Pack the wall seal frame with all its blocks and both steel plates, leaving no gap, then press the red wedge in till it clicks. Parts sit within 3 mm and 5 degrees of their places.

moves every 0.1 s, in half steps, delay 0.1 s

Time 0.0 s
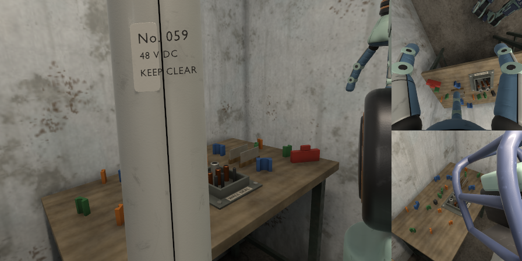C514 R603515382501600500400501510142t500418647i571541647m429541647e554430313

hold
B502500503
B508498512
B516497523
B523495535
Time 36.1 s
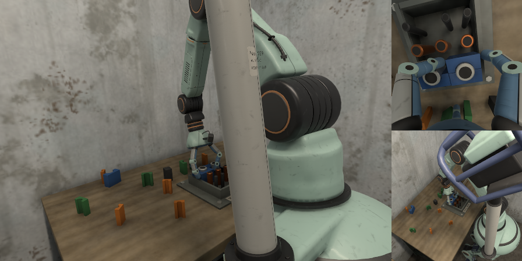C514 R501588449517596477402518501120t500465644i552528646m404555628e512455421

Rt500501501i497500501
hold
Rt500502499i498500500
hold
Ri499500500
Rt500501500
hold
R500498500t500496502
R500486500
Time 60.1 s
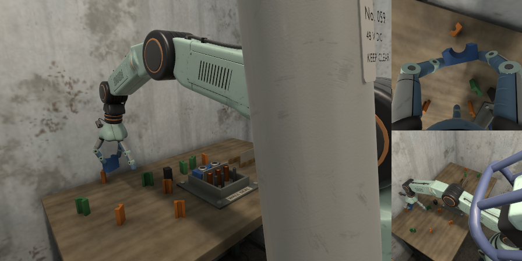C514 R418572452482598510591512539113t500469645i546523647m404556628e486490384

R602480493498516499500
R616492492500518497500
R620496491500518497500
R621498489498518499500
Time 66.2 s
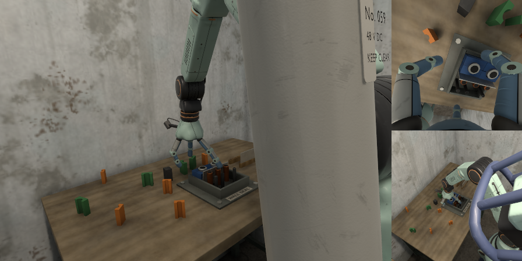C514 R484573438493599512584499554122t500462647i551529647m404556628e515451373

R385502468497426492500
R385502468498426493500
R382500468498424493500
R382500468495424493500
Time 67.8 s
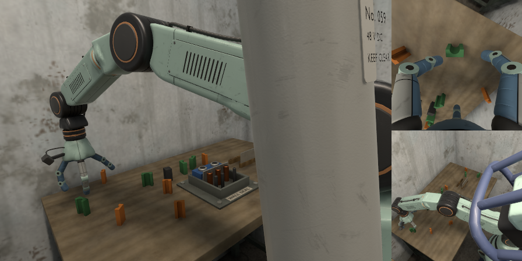C514 R407579415501600500449501586122t500462647i551529647m404556628e474487369

hold
hold
Ri482490500
Rt500502500i480489500
hold
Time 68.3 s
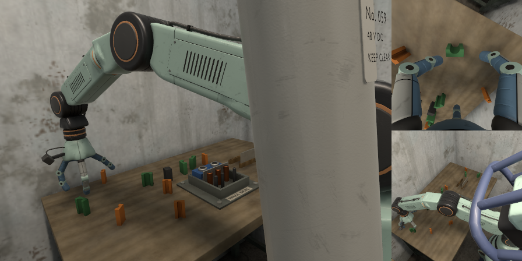C514 R407579415500600500449500586117t500462647i543525647m404556628e474487369

hold
hold
hold
hold
hold
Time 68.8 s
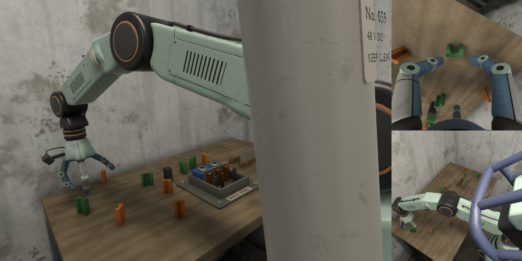C514 R407579415500600500449500586106t500464647i531518647m404556628e474487369

hold
R500508497t500501500
R501518496
R501528493
R501534493
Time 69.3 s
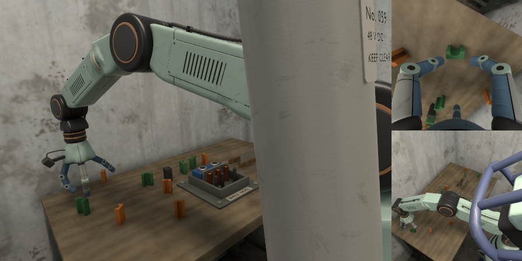C514 R407582414500600500449500586105t500465647i531518647m404556628e474487369

R501530496
R501522498
R502512501
hold
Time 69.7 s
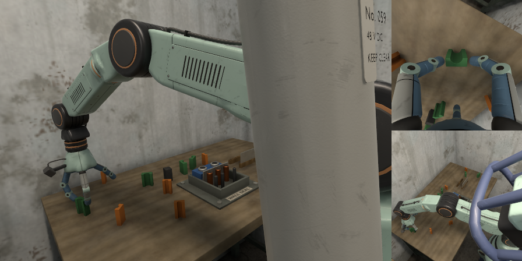C514 R407587413500600500449501586105t500465647i531518647m404556628e473489370

R500500500
hold
Rt500506500i494497500
hold
Ri494497500
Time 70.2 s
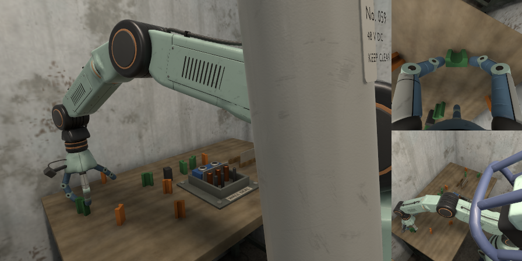C514 R407588413500600500449500586102t500468647i529517647m404556628e473490370

Rt500502499i495497499
Rt500502499i494495499
Rt500502498i494494498
Rt500503498i494493498
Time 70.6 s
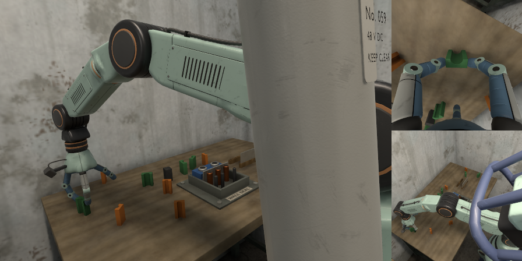C514 R407588413500600500449500586098t500469647i524515647m404556628e473490370

Rt500505498i494492497
Rt500507498
Rt500509498i495491497
hold
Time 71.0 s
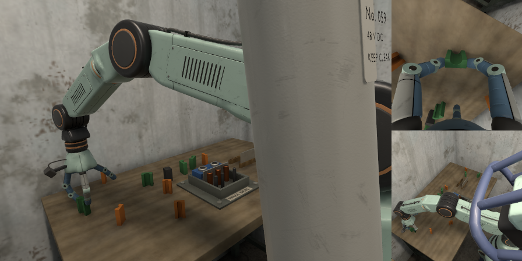C514 R407588413500600500449500586097t500469646i523514647m404556628e473490370

hold
R500484500
R500466500t500500501i498498499
R500440500i497496499
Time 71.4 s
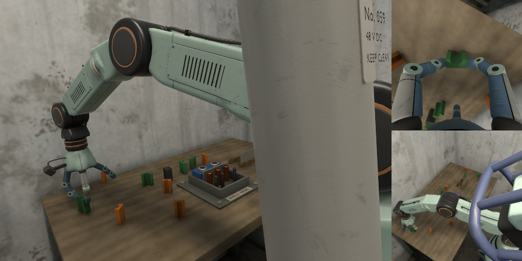C514 R407585414500600500449500586097t500470646i524515647m404556628e473489370

R503422500500498500500t500501500i497495498
R517420505500492500500t500504499i496494498
R537432509500486500500t500507498i495493498
R566460516498476499500t500508497i495493497
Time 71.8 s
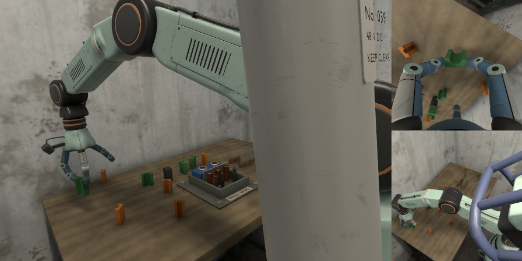C514 R410569414500600500445500584098t500468647i524514647m404556628e477480368

R591482524498466499500
R607496530500460500500
R614500528500458500500t500501500i498498500
R617500528498456499500t500502500
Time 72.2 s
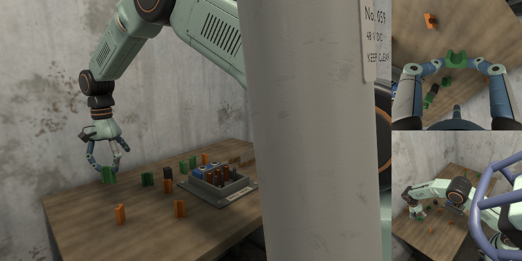C514 R430566420500600500425500567097t500469647i524514647m404556628e488467369

R614500528498456499500t500503499i497496499
R612502530498456499500t500506498i495494498
R612502530498458499500t500507498i494493498
R614502528500458500500t500508497i494492497
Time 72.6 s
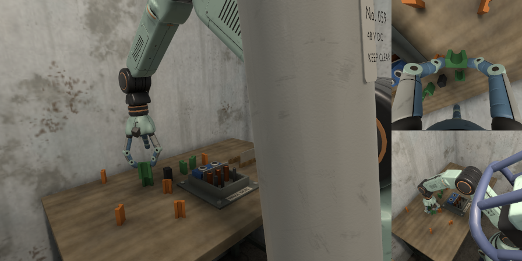C514 R455566426500600499408500539097t500469647i524515647m404556628e500457371

R614502528500456500500
R612500530498458499500
R612500530498458499500t500499501i498498499
R609502527500458500500i497496498
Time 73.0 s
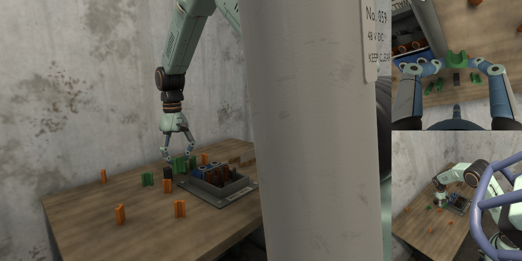C514 R477567432500600499401500512097t500471646i524515647m404556628e512452372

R601502525500460500500t500500501i497495498
R576500519501470498500t500503500i496494498
R548500513501482498500t500506498i496493498
R522500506500492497500t500507498
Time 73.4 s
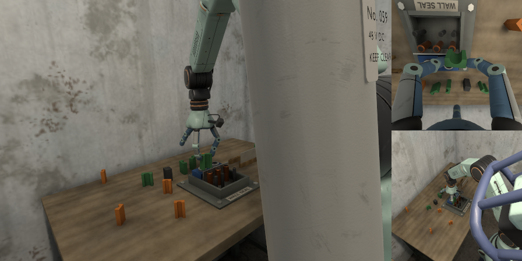C514 R499567438500600499402500482098t500468648i524514647m404556628e521450374

hold
hold
R498500499500500500500
R500500500
hold
